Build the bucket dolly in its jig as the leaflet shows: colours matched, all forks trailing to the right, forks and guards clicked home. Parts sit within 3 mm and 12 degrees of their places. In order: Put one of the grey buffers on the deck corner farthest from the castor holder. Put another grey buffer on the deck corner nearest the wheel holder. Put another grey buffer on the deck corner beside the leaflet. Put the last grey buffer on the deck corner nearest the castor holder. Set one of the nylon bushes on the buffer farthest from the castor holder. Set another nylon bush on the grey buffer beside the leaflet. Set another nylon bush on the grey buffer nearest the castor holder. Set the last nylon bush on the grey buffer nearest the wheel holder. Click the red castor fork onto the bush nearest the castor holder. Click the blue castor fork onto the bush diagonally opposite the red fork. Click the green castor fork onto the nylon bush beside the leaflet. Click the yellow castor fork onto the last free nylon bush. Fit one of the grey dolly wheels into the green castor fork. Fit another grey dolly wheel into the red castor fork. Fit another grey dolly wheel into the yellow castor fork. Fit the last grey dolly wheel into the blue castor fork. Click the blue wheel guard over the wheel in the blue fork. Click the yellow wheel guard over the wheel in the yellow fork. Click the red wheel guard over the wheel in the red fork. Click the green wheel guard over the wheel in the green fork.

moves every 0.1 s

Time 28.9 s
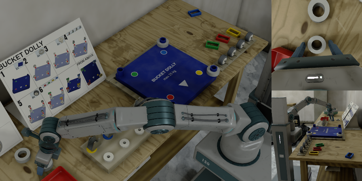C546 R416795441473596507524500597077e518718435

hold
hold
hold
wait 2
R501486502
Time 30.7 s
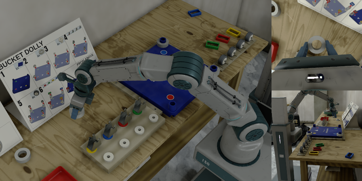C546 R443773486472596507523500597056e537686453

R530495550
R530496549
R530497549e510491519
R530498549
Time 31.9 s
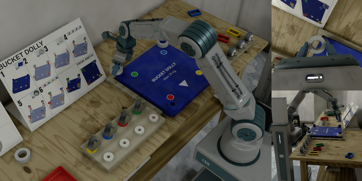C546 R479772546473596507523500597056e548680481

R521508535
R513509522
R506509510
R502506502
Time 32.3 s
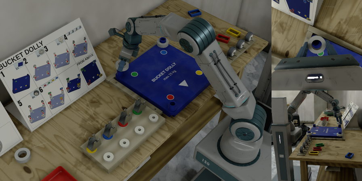C546 R485776556473596507523500597056e549681487

hold
hold
R499500500
R498501499
R496502498
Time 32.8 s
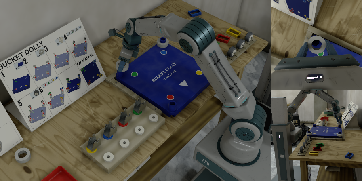C546 R485776556473596507523500597056e548682488

R495503497
R495503497
R497504498
R499504499
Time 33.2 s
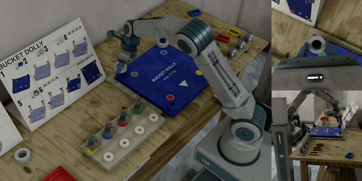C546 R483777555473596507523500597056e547682487

R500506500
R500506500
R500506500
R501506500
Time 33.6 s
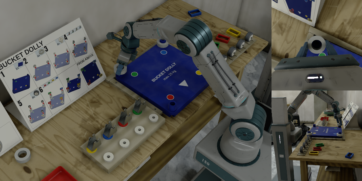C546 R483780555473596507523500597056e546683488

R501506500
R500506500
R500506500
R500507500
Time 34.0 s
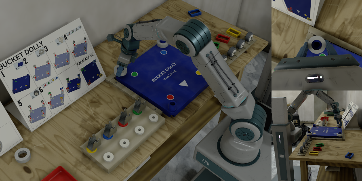C546 R483782555473596507523500597056e546684489

R500506500
R500506499
R500506500
R501506500
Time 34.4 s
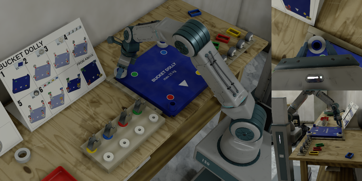C546 R483785555473596507523500597056e545685489

R500504500
hold
R500500500
hold
hold
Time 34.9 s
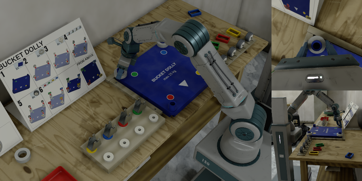C546 R483786555473596507523500597056e545685490

R500500500500500500516
hold
hold
hold
R500497500
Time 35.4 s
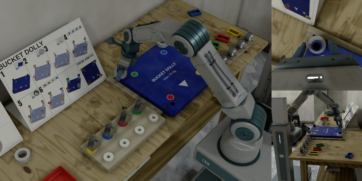C546 R483786555473596507523500597072e545685490

R500485500
R499473499
R496469494
R490475487500499501504
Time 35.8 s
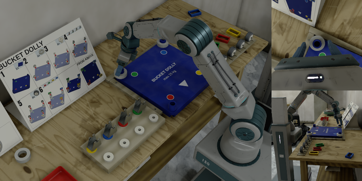C546 R483778554473596507523500597072e547683487

R478482476500497503500
R469489465501496504500
R463493457501496504500
R462495455501496503500
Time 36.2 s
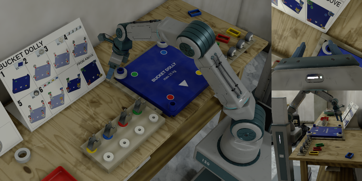C546 R474773544469595507520500598076e547680481

R462497455500496503500e490502478
R462498455500496503500
R461499455500497503500
R462499456501497503500
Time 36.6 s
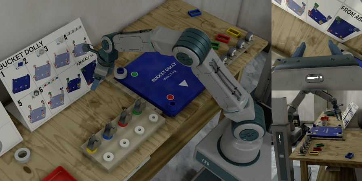C546 R456771524464593505514500599076e543682473

R462501455501497503500
R462500455500497503500
R462501455500497503500
R462502456500497503500
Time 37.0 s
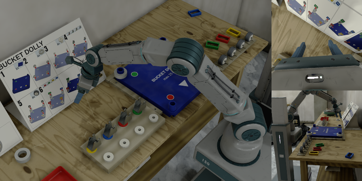C546 R443771508461592504511500599076e537686465

R462503455500497503500
R462503455500497503500
R462504456500497503500
R462504456500497504500
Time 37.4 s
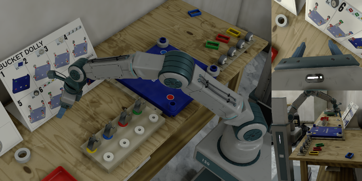C546 R426773488457590503506500600076e530693458

R463505456500497504500
R463507455500497504500
R462509455500497503500
R462511456500496503500
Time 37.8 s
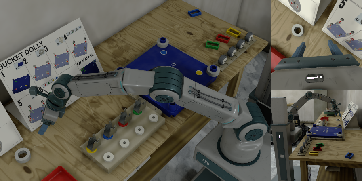C546 R411775470453588501502500600076e522703452

R463513457500496504500
R465516458500496505500
R471520465500496504500
R478522475500497503500
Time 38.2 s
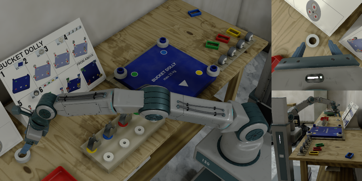C546 R397782454449586498497500600076e514719448

R488518487
R495513495
R500506499500500501500
hold
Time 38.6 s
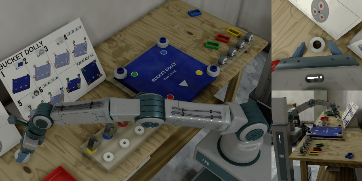C546 R394787450448585498496500600076e512725447

hold
hold
R499501501
R499508500
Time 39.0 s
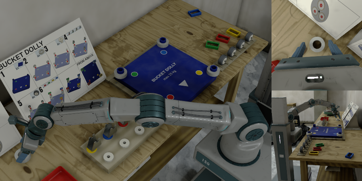C546 R394788450447585498496500600076e512725447

R499517500500499501500
R499519500
R500513501
R500506501
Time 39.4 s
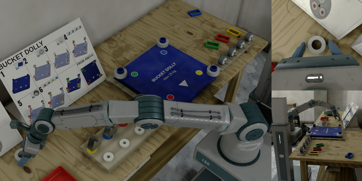C546 R394794450447584497495500600076e511727447

hold
hold
R500500500500500500467
hold
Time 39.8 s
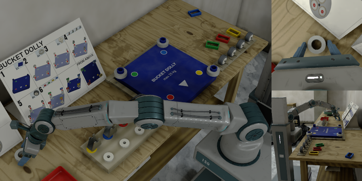C546 R394794450446584497495500600056e511727447

hold
hold
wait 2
R503485501500499500500
R508471503500497499500e509479499
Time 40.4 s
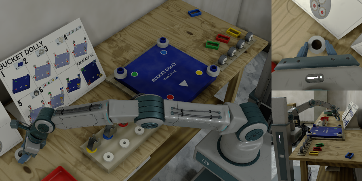C546 R394791451446584497494500600054e512726447

R522461508499492500500
R538465514500486499500
R549470518500483500500
R554476520500483499500
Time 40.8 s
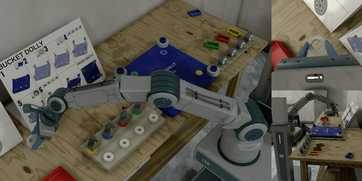C546 R409778456448584487476500597054e521705452

R556484519500484499500
R557486520500484499500
R558488521499485499500
R558490522499486499500
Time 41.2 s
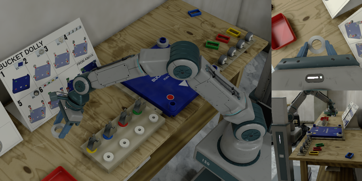C546 R432772464452584476456500590054e536686464

R558492522500487499500
R558492522500488499500
R558493522500488499500
R558495523499488499500
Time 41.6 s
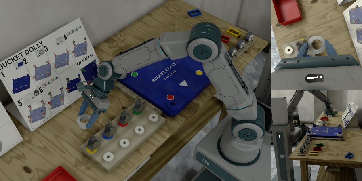C546 R455769473457585469442500581054e552675473

R558496523499488500500
R558496523500488500500
R558496523500487499500
R558497523500487499500
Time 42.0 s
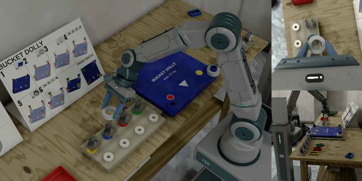C546 R475768480461585463430499572054e566669476

R558499523499488499500
R559499523499488499500
R559500523500487499500
R558500523500486500500
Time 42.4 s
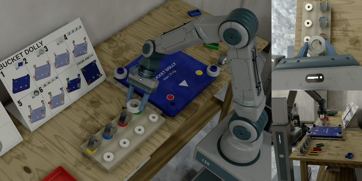C546 R502768490470585456418500557054e577666477

R558501523500485500500
R559502524500484499500
R559504524500483499500
R557506523500482499500
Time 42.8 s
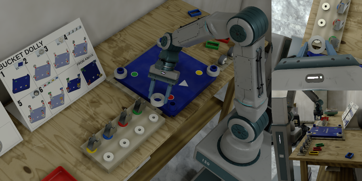C546 R525769499480585451407499537054e583664477

R549509519500483499500
R539513515500486499500
R522515509500491499500
R509514505
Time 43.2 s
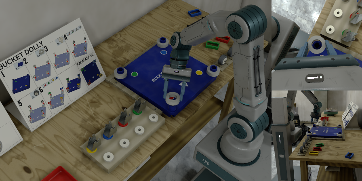C546 R538774504489585448402500521054e583665481

R501509502
hold
R500501500
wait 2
R500501500
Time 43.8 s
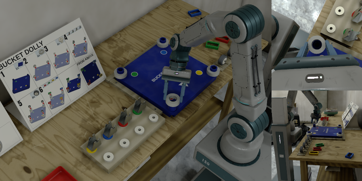C546 R538776504489585448402500521054e582665482

R500503499
R500505499
R500506499
R500506500
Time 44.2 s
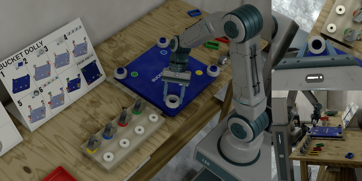C546 R538778504489585448402500521054e581666483

R500506500
R500506500
R500506500
R500506500
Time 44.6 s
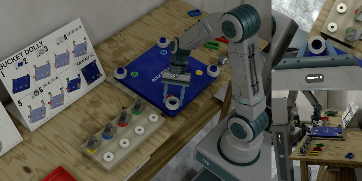C546 R538780504489585448402500521054e580667485

R500506500
R500506500
R500505500
R500506500
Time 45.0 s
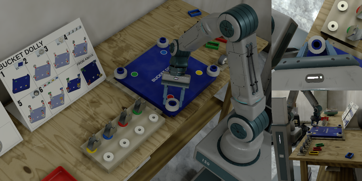C546 R538782504489585448402500521054e578667486

R500506500
R500506500
R500506500
R501506500
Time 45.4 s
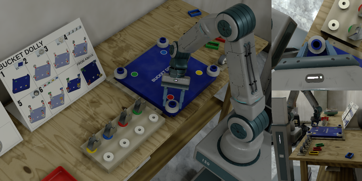C546 R538785504489585448402500521054e577668487

hold
R500501500
hold
hold
hold
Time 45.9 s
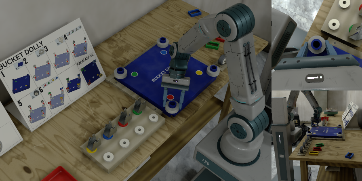C546 R538786504489585448402500521054e577668488

R500500500500500500518
hold
hold
hold
R500494500
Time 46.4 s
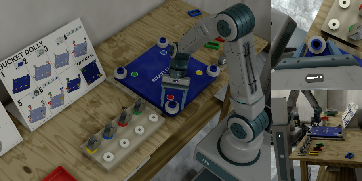C546 R538786504489585448402500521072e577668488

R500482500
R498473498502499500500
R493474493505498499500
R483481485509496498484
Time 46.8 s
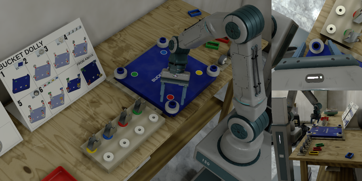C546 R536776502491587452402500519071e581665482

R472488477514493497500
R463493469517491498500
R459498465518491498500
R457503464517492499500
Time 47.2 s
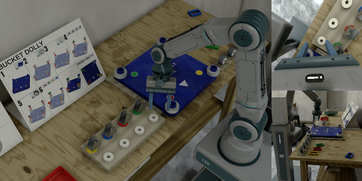C546 R522774490498596472400501508056e583663472

R457507464517492499500
R460512467517492500500
R466517473517493500500
R476518482513494501500
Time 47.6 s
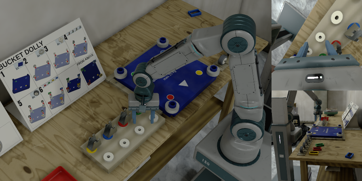C546 R506779478501600495400501498056e575665468

R487517490508496501500
R496513497
hold
hold
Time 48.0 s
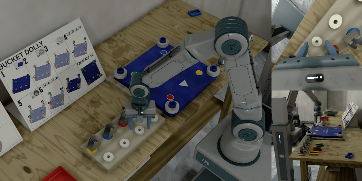C546 R504784476500600500400500495056e570667467

hold
hold
R499507500
R499512499
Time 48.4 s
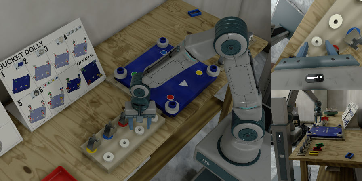C546 R504784476500600500400500495056e569667467

R500514499500501499500
R500510499
hold
R500502500
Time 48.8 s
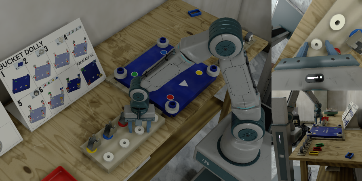C546 R504789476501600500400501496056e566668468

hold
R500500500500500500467
hold
hold
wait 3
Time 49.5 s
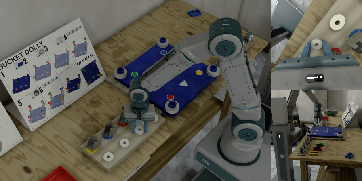C546 R504789476501600500400501496037e566668468

R500485500
R500470500
R500458501
R501459504
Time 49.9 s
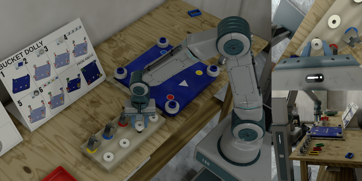C546 R504779476500600500400500496037e572666467

R503467517500501501500
R507478533500502502500
R511487547500504502500
R512491554500504502500
